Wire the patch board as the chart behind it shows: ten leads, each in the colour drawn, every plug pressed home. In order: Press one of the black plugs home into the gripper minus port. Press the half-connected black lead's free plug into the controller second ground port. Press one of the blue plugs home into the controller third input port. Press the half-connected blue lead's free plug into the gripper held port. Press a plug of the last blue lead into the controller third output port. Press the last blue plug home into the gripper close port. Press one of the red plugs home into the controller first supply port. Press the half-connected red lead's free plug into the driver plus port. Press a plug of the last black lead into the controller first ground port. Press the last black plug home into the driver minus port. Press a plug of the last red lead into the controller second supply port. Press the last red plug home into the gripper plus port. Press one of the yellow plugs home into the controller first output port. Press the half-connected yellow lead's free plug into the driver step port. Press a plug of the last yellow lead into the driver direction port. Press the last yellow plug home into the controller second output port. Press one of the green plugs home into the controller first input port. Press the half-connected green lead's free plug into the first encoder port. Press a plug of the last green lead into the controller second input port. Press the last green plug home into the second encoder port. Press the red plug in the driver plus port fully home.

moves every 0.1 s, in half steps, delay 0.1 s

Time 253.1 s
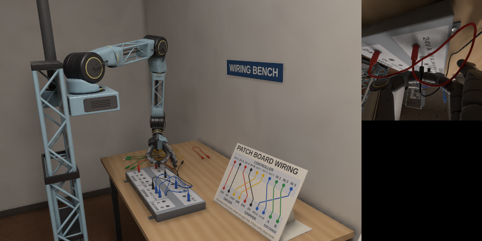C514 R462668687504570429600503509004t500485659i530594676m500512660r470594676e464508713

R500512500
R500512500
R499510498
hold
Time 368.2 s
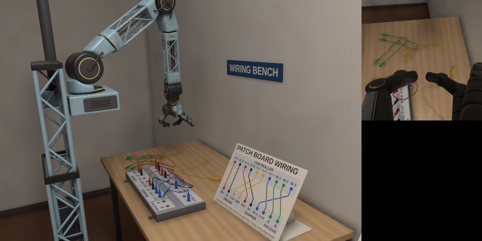C514 R480625731490588547597498525016t500479658i530622659m500519660r470625657e478453670

R484498503504482498500e502502499
R483498505504480498500
R483498505503480497500
R480498504503478497500
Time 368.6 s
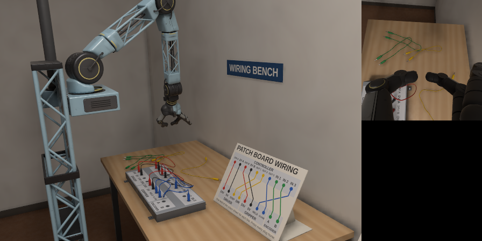C514 R477624732486587548593495537016t500479658i530622659m500519660r470625657e478454670

R477496503504476498500
R477496501506474498500
R475496502505472496500
R472498501505470496500
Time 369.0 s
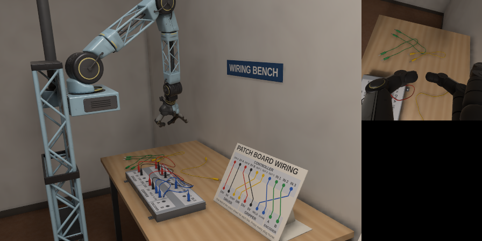C514 R471624733478586547583490556016t500479658i530622659m500519660r470625657e478454670

R472498501505470496500e503504501
R473498499506468498500e506504498
R472496497507466497500e504504498
R469498494507466497500e501502502
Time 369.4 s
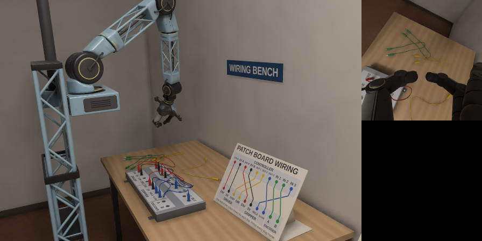C514 R465623733470585544567485573016t500479658i530622659m500519660r470625657e479455670

R468498492505464496500e500502504
R470498491505462496500e500502504
R471498489507462495500e499502503
R470498487507462497500e499504503
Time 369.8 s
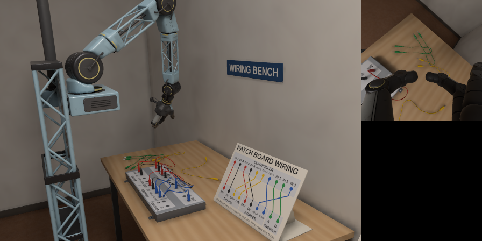C514 R459623732463584539547480586016t500479658i530622659m500519660r470625657e479455670

R469498485507460497500e499502503
R472500481507458495500e500502504
R473500479505458496500e500502504
R475500478505458496500e500502504
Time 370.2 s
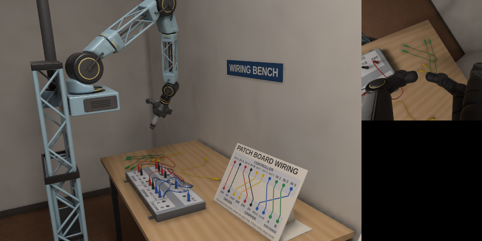C514 R453623728456584532519474595016t500479658i530622659m500519660r470625657e479455671

R478502475505456496500e498504505
R481502471507456495500e498504505
R483502470507456495500e498502505
R485502470505456496500e498502505
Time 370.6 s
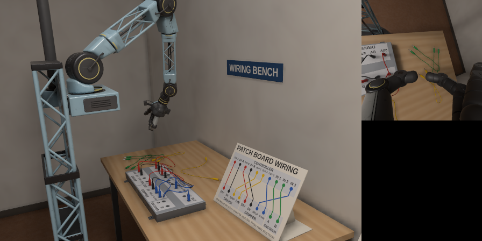C514 R448623722451585521487470594016t500479658i530622659m500519660r470625657e479456671

R489504470505454496500e498504505
R495504469505454496500e498504505
R499504468505454496500e498502505
R501504467504454494500e498502505
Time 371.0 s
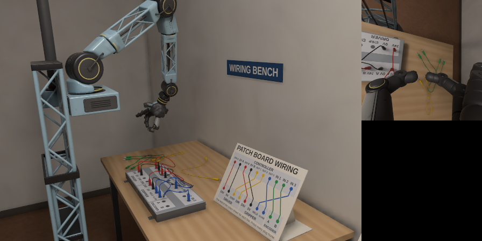C514 R446624715449586507456467583016t500479658i530622659m500519660r470625657e480456671

R505506467504454494500e498502505
R510506467504454494500e498502505
R513506470504454494500e499502507
R516506471504454494500e499502507
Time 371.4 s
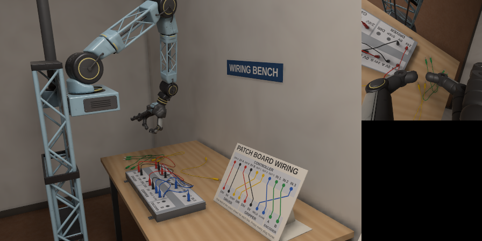C514 R448625708453588494429467562016t500479658i530622659m500519660r470625657e480457671

R519506472502454495500e498504505
R523508473501454493500e498504505
R529506476503456492500e496502506
R530506478503456492500e496500506
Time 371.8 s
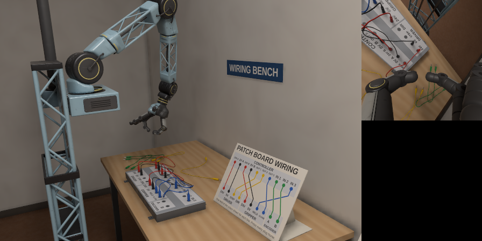C514 R453627702461590481411469534016t500479658i530622659m500519660r470625657e480458672

R531506482500458491500e496502506
R533506486500458491500e498502505
R536504489500458491500e498502505
R540504491502458490500e496500506
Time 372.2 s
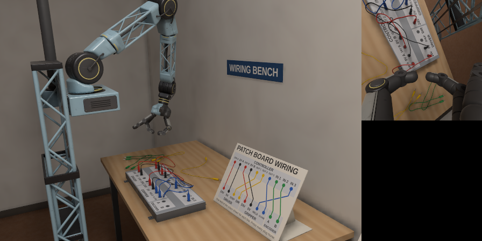C514 R460628698474592472404474504016t500479658i530622659m500519660r470625657e480458672

R540504496502460490500e496500506
R540502498500462491500e496500506
R540502502500464491500e496500506
R541502504502464490500e496502506
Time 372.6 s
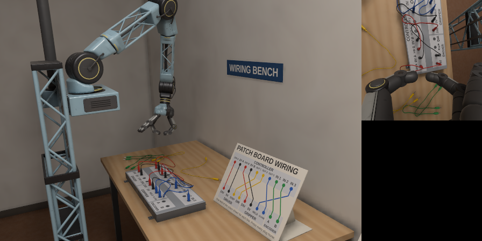C514 R469629697488594468405479476016t500479658i530622659m500519660r470625657e481459672

R540500507502464490500e497500503
R539498509500466491500e497500503
R540498511500468489500e498500505
R538498512502468488500e497498503
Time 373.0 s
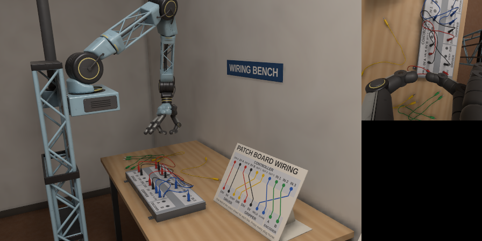C514 R478629698502594467414485452016t500479658i530622659m500519660r470625657e481459673

R534498514502470490500e497500503
R532496514500472491500e495500504
R531496517500474491500e496500506
R530496520500474491500e497500503
